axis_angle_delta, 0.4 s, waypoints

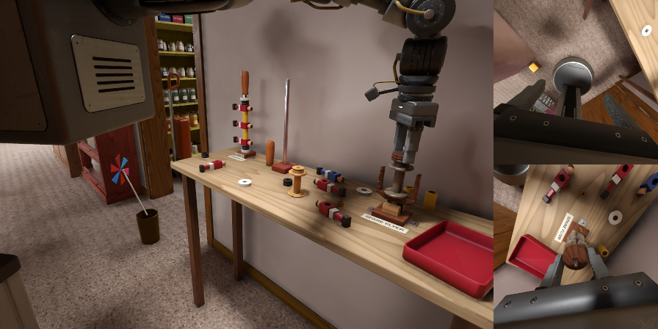R 379 -639 901, 0 1 -100, 100 5 0, 45. L 314 38 1068, 0 0 -100, 0 -100 0, 110. Camera -251 -378 1081, 93 15 -33, 16 -99 -1

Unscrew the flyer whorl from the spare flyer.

right position: 0.0 0.0 -0.1; rotation: 0.00 0.00 1.00 51.3; gripper: 3.5
left position: 0.0 0.0 0.0
